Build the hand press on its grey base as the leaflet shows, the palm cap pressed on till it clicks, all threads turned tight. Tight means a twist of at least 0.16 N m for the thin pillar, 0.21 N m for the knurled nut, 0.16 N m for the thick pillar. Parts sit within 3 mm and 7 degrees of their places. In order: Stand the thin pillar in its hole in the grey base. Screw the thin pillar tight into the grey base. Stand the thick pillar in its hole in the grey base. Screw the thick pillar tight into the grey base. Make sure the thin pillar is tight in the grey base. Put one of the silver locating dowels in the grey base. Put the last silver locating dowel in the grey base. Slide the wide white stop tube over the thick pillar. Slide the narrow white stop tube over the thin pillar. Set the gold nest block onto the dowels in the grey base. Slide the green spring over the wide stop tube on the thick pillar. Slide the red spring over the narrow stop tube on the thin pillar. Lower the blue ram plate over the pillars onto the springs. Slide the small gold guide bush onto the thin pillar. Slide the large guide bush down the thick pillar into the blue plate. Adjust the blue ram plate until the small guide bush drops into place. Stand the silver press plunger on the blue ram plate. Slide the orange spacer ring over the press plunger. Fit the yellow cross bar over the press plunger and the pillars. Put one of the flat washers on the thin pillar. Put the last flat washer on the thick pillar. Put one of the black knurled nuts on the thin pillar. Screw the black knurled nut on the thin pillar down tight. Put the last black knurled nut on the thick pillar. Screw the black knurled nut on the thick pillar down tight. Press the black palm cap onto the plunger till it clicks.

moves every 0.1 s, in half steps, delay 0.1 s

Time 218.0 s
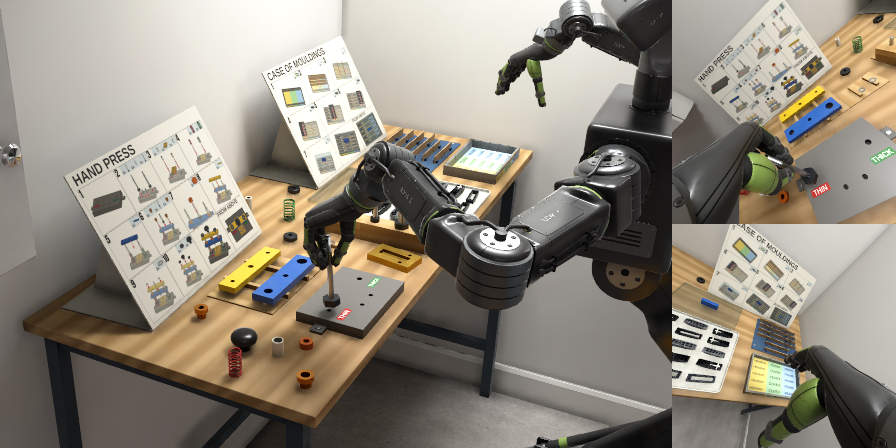C525 R606649736500600500430500572096t515488623i521606624m504606625r487607622l472604602e695630727 L501676582500600500590500457001t515461624i521444626m504447625r488452622l472450609e554634501

hold
hold
hold
hold
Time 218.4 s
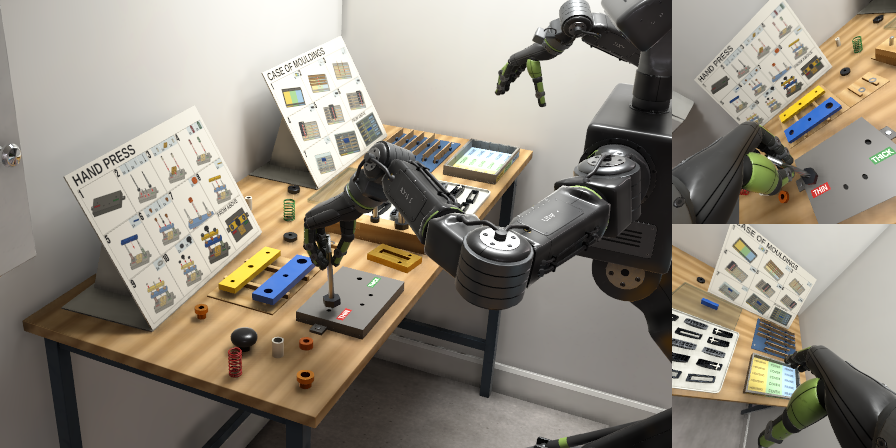C525 R606649736500600500430500572096t515488623i521606624m504606625r487607622l472604602e695630727 L501676582500600500590500457001t515461624i521444626m504447625r488452622l472450609e554634501

L500500502
hold
hold
L502498500500500502500
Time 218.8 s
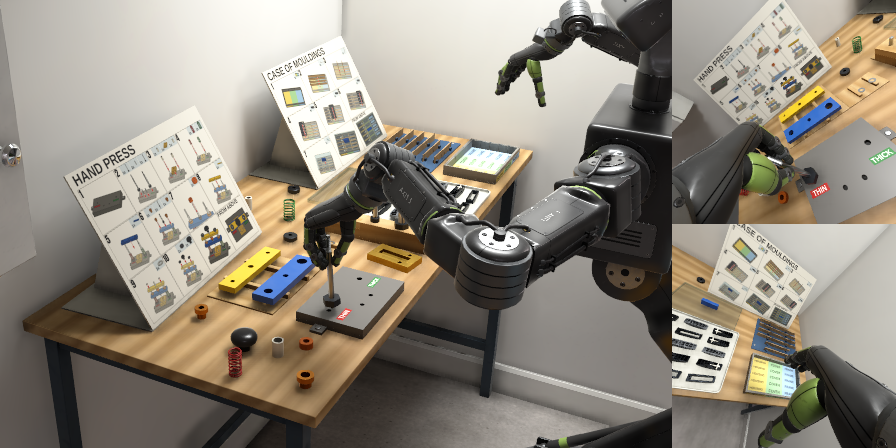C525 R606649736500600500430500572096t515488623i521606624m504606625r487607622l472604602e695630727 L501676583500600500590500457001t515461624i521444626m504447625r488452622l472450609e553635502

L502500504499500508500
L505502507500500514500
L505500506499500510500
L502498502
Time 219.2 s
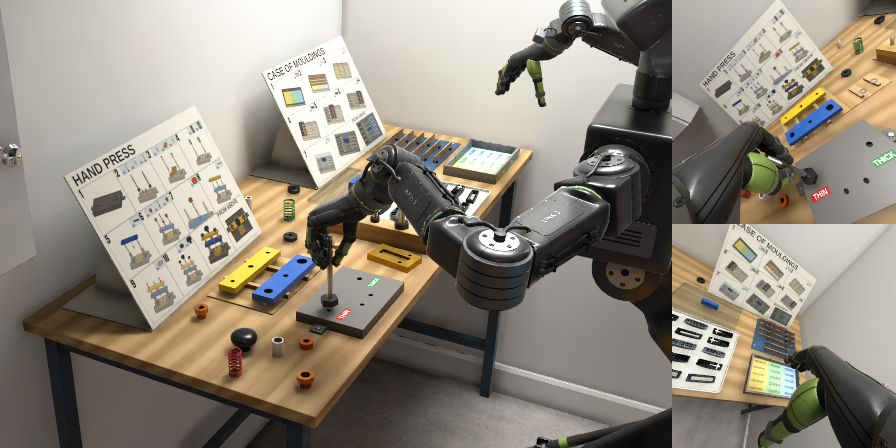C525 R606649736500600500430500572096t515488623i521606624m504606625r487607622l472604602e695630727 L501676584493600499590506457001t515461624i521444626m504447625r488452622l472450609e554635501

Lt502491497
L500498500
hold
hold
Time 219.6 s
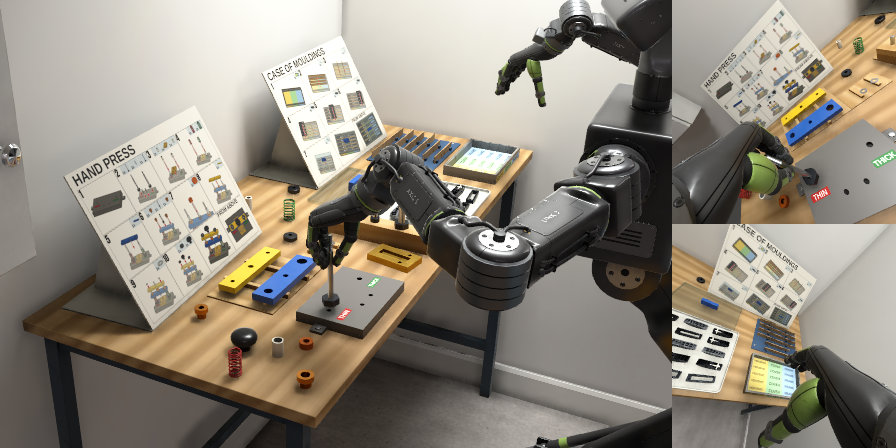C525 R606649736500600500430500572096t515488623i521606624m504606625r487607622l472604602e695630727 L501676584493600499590506457001t515461624i521444626m504447625r488452622l472450609e554635501

L498498498
L496500498
L496500498
L498500500
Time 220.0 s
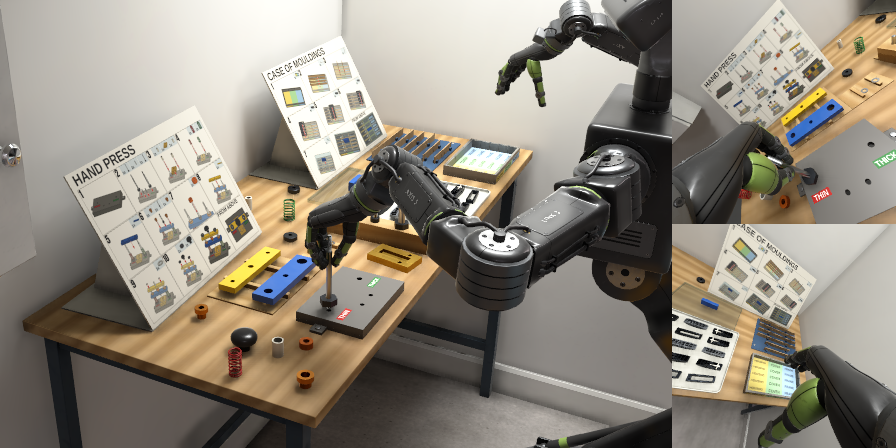C525 R606649736500600500430500572096t515488623i521606624m504606625r487607622l472604602e695630727 L501677584493600499590506457001t515461624i521444626m504447625r488452622l472450609e554635501

L500502500
hold
L502502500
L500502500
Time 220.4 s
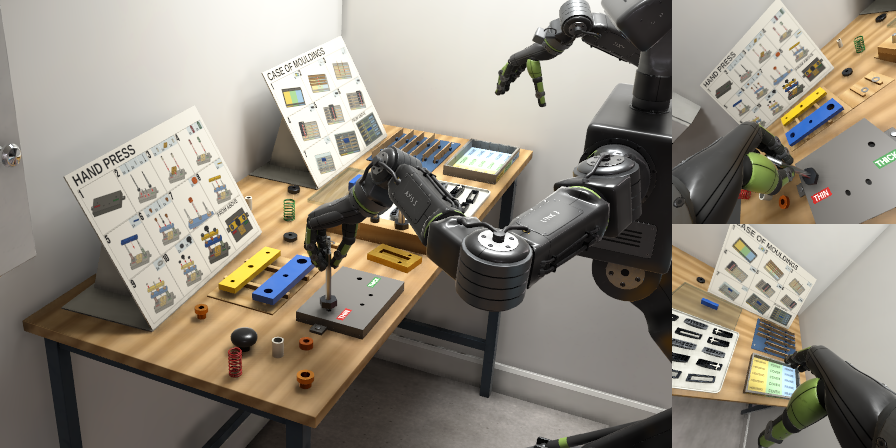C525 R606649736500600500430500572096t515488623i521606624m504606625r487607622l472604602e695630727 L501677584493600499590506457001t515461624i521444626m504447625r488452622l472450609e554635501

L500502500
L500502500
L500504500
L500498500
hold
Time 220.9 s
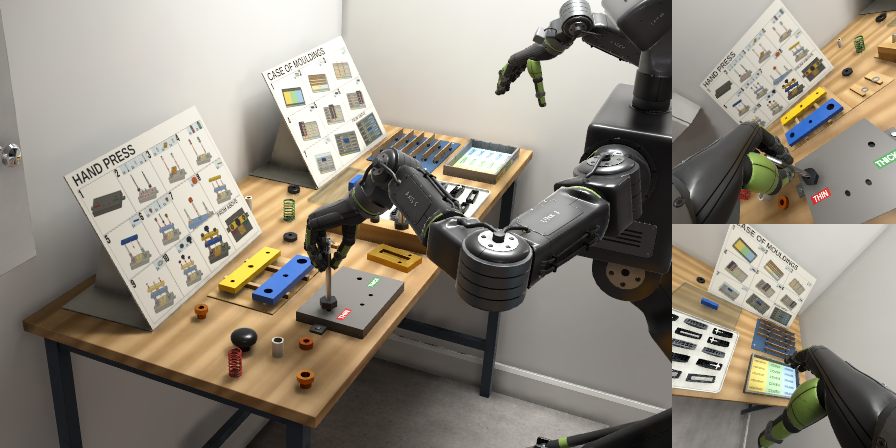C525 R607649736500600500430500572096t515488623i521606624m504606625r487607622l472604602e695630727 L501677584493600499590506457001t515461624i521444626m504447625r488452622l472450609e553635501

L500498498
hold
hold
hold
L500494500
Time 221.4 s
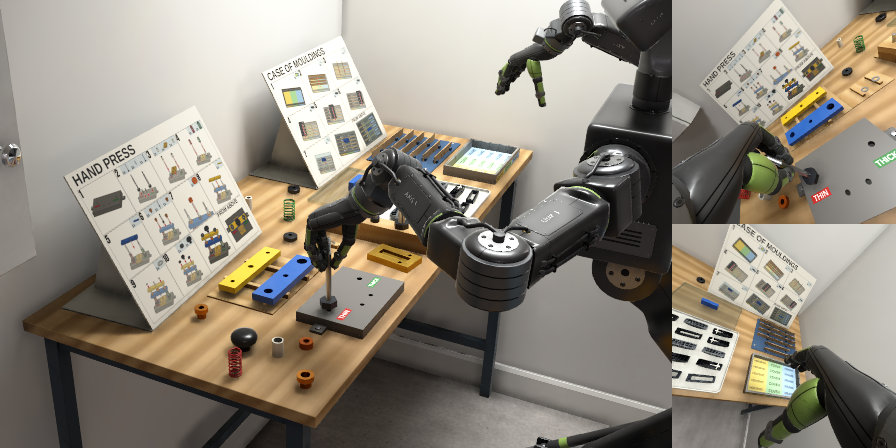C525 R607649736500600500430500572096t515488623i521606624m504606625r487607622l472604602e695630727 L501677584493600499590506457001t515461624i521444626m504447625r488452622l472450609e554635501

L500492500
L500492500
hold
hold
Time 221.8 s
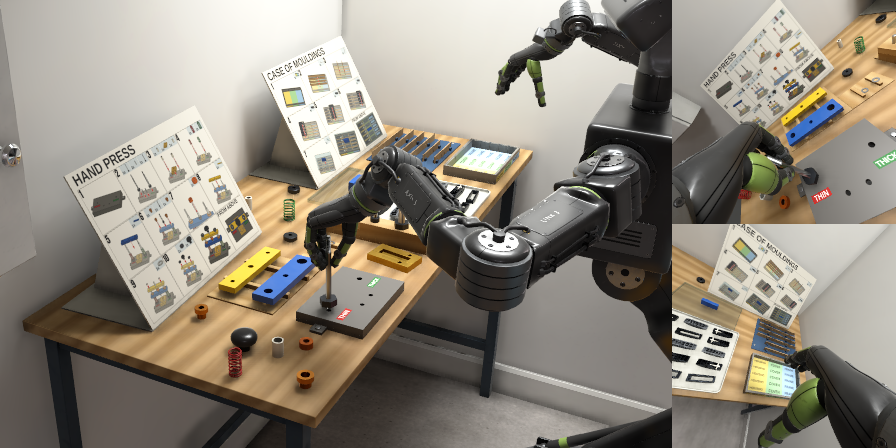C525 R606649736500600500430500572096t515488623i521606624m504606625r487607622l472604602e695630727 L500677584493600499590506457001t515461624i521444626m504447625r488452622l472450609e553635501

hold
hold
L502498498
hold
